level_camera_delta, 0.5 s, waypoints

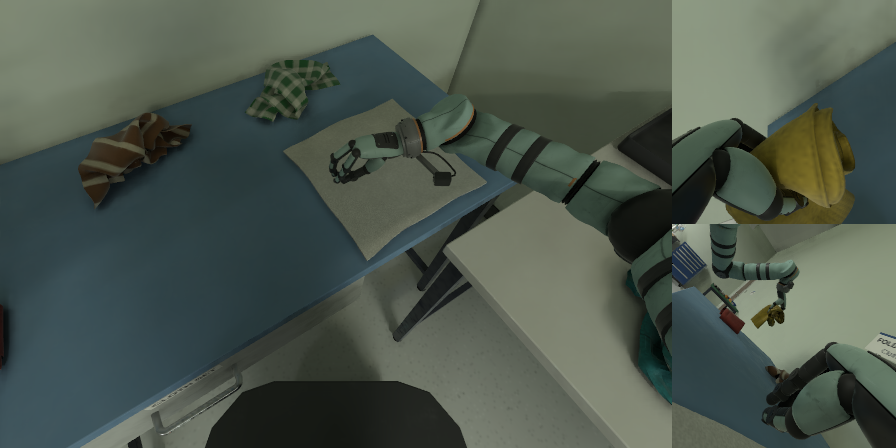R 11 425 348, -60 79 -11, -78 -61 -13, 3, tips 13 31 104, 17 46 106, 3 48 105. L -570 314 160, 0 100 1, 81 0 -59, 11, tips 12 -25 105, 18 -49 106, 3 -48 105. Base. Head 0 48. Camera 1291, 0 86 51, 100 0 0

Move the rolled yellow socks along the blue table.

R500500500500501500501t500500500i500504500m499500500 L463503437500497501489t501496499i500502499m500501500 B500499499
